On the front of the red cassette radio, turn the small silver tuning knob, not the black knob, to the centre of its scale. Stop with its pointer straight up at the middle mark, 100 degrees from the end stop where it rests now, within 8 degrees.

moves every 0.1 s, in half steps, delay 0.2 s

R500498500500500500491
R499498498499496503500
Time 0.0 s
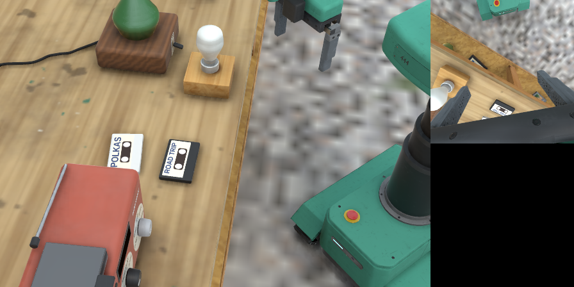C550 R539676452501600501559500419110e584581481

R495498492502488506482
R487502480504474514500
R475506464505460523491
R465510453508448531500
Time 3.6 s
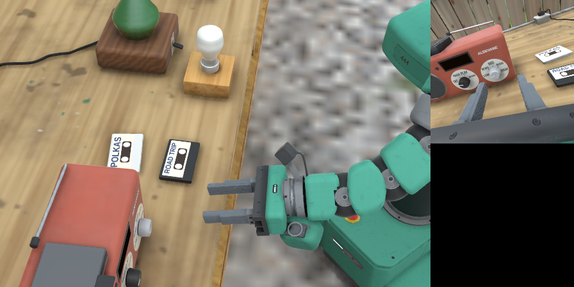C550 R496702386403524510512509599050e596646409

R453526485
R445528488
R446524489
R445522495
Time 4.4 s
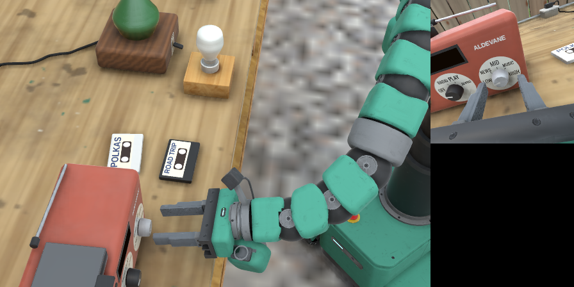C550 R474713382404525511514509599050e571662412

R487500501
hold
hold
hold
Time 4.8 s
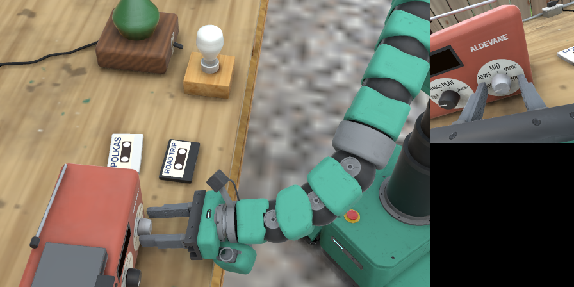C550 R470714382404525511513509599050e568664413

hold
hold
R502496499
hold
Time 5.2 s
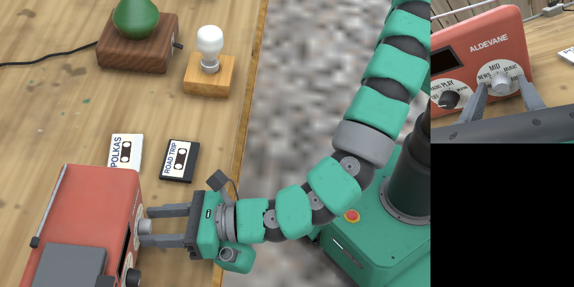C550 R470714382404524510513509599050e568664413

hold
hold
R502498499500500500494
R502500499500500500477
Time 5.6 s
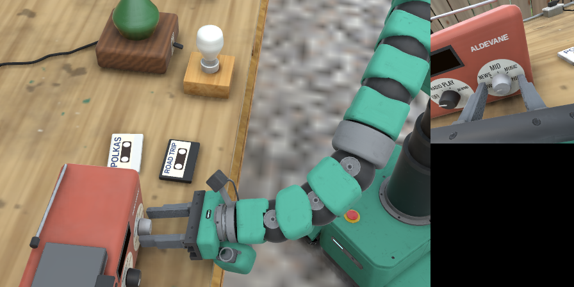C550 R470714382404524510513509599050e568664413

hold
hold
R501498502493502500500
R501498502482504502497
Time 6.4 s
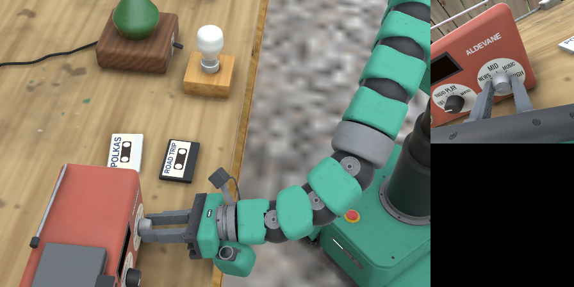C550 R471714381403524509516527595030e567666415

R499498503448514504506
R499498503447514503500e495510510
R499498503447514503500e496504505
R499498503448516504500e499504498
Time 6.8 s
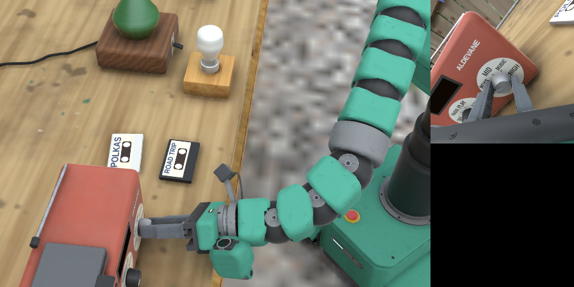C550 R471714381403524509523566571030e566670419

R499498503447516506500e496508500
R499498503447514503500e496500500
R499498503447514503500e500494496
R499498503447516503500e498500497
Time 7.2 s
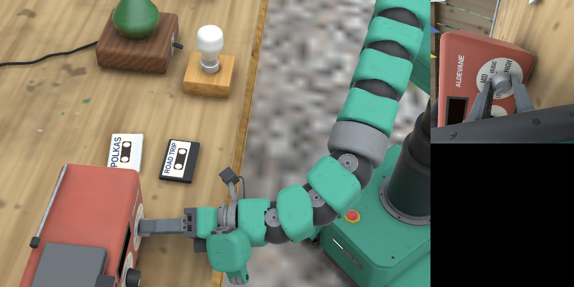C550 R471714381403523510525587541031e566671419

R499498503448516504500e499504498
R499498503448514504500e499500498
R499498503454512503500e499496498
R498498501461510501500e501494497
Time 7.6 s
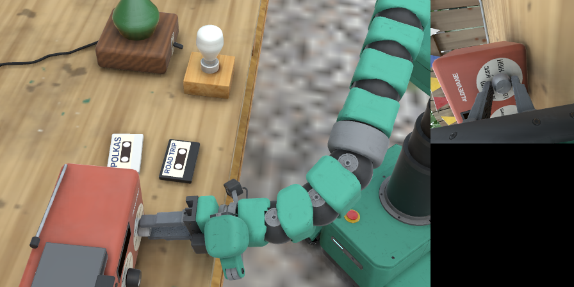C550 R471714381403523510523597496031e566671419

R498498501472508501500e500494493
R498498501483504499500
R498498501493502500500
hold
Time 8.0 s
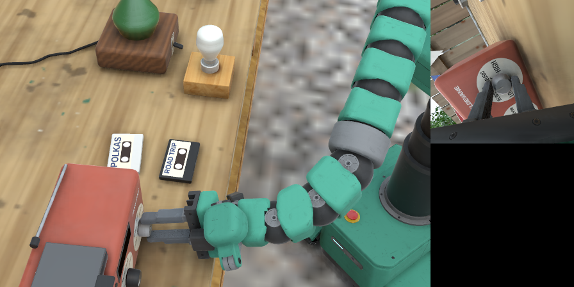C550 R471714381403524510520594474031e566670418

hold
R500498500500500500500
hold
hold
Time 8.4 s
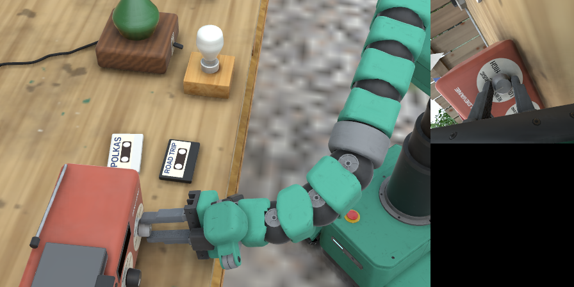C550 R471714381403524510520594472031e566670419

hold
R500496500500500500500
hold
hold
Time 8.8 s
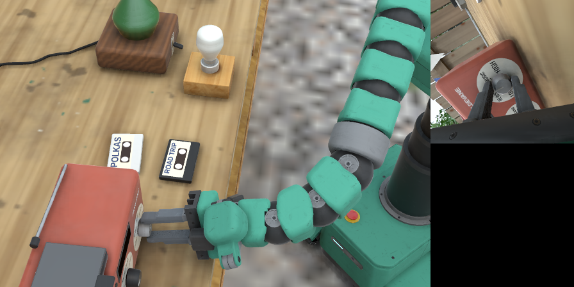C550 R471714381403523511520594471031e566671419

hold
R500496500500500500519
hold
hold
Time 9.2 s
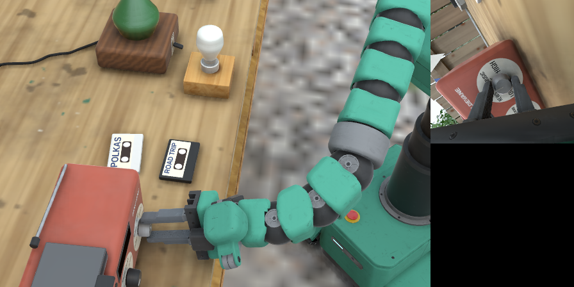C550 R471714381403523511519594471031e566671419

hold
R503498501
R507496500502498499500
R512494500
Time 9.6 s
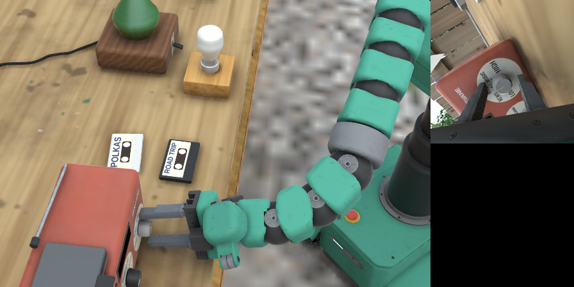C550 R471714381403523511520594471050e566671419

R523490499502500499500e521480492
R538486497502500499515e539462480
R554476492e554448466
R561472492e566444463
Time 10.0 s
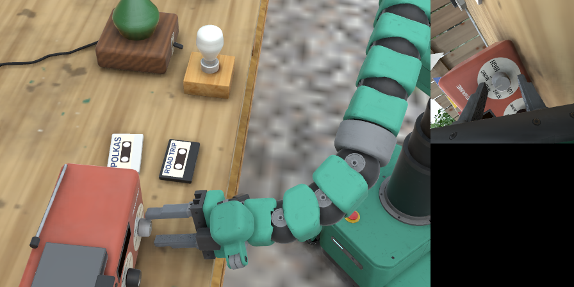C550 R474713381403524510520594472050e568669418

R564464492
R565464494
R554468492e557460473
R536478496e539468475
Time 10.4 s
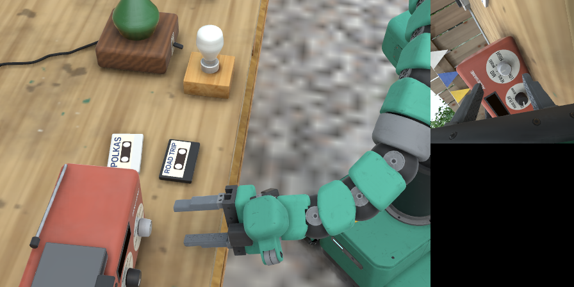C550 R489706380403524509520594473065e585655411

R521488496
hold
hold
hold
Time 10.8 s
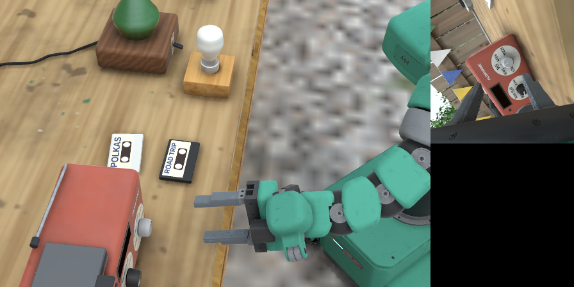C550 R494704379403524510520594472065e591651408

hold
R501496502
hold
hold
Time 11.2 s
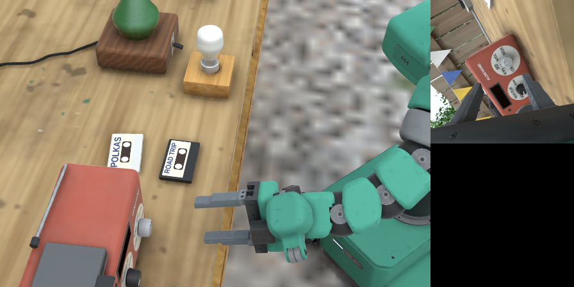C550 R494704379403524510520594472065e591651408

hold
hold
hold
hold
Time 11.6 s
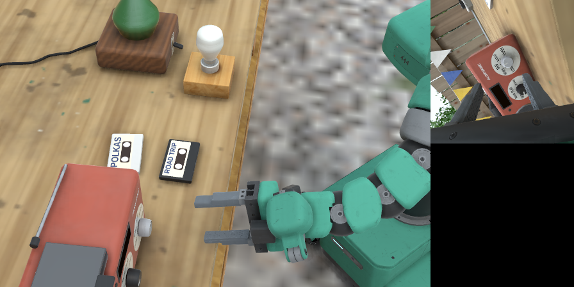C550 R494704379403524510520594472065e591651408

hold
hold
hold
hold
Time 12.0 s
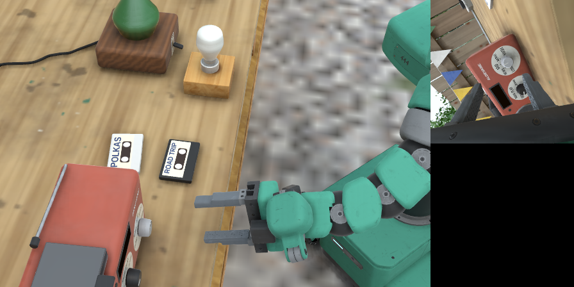C550 R494704379403524510520594472065e591651408

hold
hold
hold
hold
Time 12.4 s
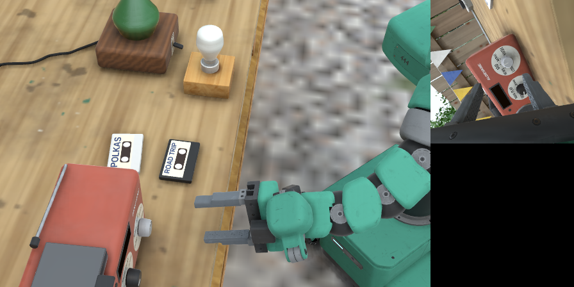C550 R494704379403524510520594472065e591651408

done
